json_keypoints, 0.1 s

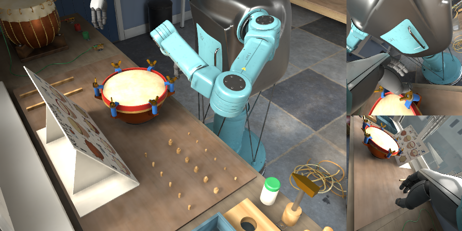R 501 -330 211, 0 0 -100, 62 78 1, 26, tips 15 26 125, 24 67 126, 6 67 125. L 329 94 169, 0 0 -100, 67 74 0, 32, tips 15 -27 123, 24 -73 126, 7 -73 126. Base. Camera 727 934 790, -30 -68 -67, -91 41 -1
{"right": {"points": [501.0, -330.2, 331.5, 487.0, -347.9, 211.4, 515.8, -311.7, 211.6], "thumb": [14.8, 26.1, 124.5], "index": [23.9, 67.5, 125.6], "middle": [6.2, 67.4, 125.1]}, "left": {"points": [328.8, 93.6, 289.1, 346.2, 113.3, 169.2, 311.7, 75.0, 169.0], "thumb": [14.8, -26.7, 123.3], "index": [23.9, -73.2, 125.6], "middle": [6.6, -73.4, 125.5]}, "base": [0.0, 0.0, 0.000]}

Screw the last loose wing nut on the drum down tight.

{"right": {"points": [501.3, -330.0, 331.4, 487.1, -347.8, 211.3, 516.1, -311.4, 211.5], "thumb": [14.7, 26.5, 124.5], "index": [23.9, 67.3, 125.6], "middle": [5.4, 67.7, 125.6]}, "left": {"points": [340.1, 103.9, 288.1, 358.9, 125.3, 168.2, 321.4, 83.6, 168.0], "thumb": [17.8, -21.7, 124.3], "index": [23.8, -73.5, 125.5]}, "base": [0.0, -0.1, 0.000]}
